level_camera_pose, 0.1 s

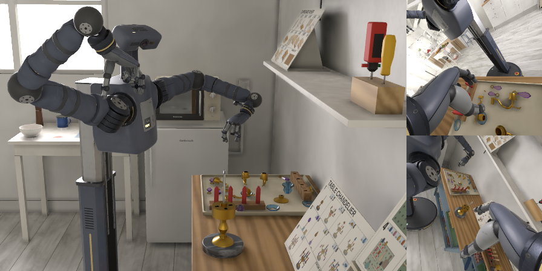R -226 222 1271, 0 100 0, 69 0 72, 96, tips 15 -12 123, 24 106 124, 6 107 125, -10 40 66, -21 39 60. L 137 581 2079, -13 98 -12, 75 17 64, 58, tips 15 -9 125, 24 -82 125, 6 -83 125, -10 -40 67, -22 -39 60. Base. Camera 829, 0 26 97, 100 -1 0
R443555568500600500569500572096t500500500i500500500m500500500r500500500l500500500 L534645770487598488575517564058t500500500i500500500m500500500r500500500l500500500 B500500500

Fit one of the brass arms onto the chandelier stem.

R443556568500600500569500572096l501500500 L542658771492599493587510548050t500496500i500505500m500505500l501500500
